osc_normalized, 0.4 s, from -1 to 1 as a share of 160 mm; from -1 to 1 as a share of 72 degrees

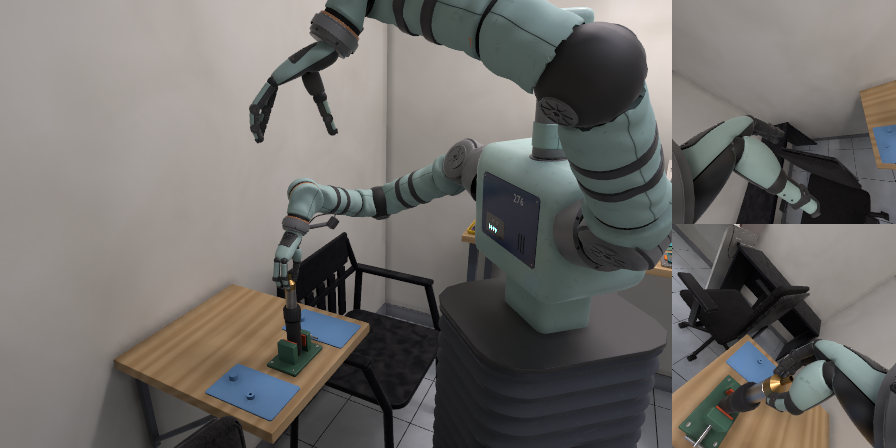R 480 -221 212, 0 0 -100, 69 73 0, 22, tips 11 22 105, 20 56 106, 7 57 105. L 478 101 613, 0 0 -100, -100 0 0, 81, tips 13 10 103, 18 -89 104, 3 -90 105. Base. Camera 546 729 722, -17 -91 -36, -98 20 -3

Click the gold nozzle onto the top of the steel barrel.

[0.006, -0.004, -0.017, 0.092, 0.109, 0.039, -0.13, 0.011, -0.083, 0.001, 0.001, 0.085, 0.001, -0.006, 0.086, 0.001, 0.000, 0.000, 0.000, 0.000, 0.000, 0.000, -1.00, 0.000, 0.000, 0.000, 0.000, 0.000, 0.000, 0.000, 0.000, 0.000, 0.000, 0.000, 0.000]
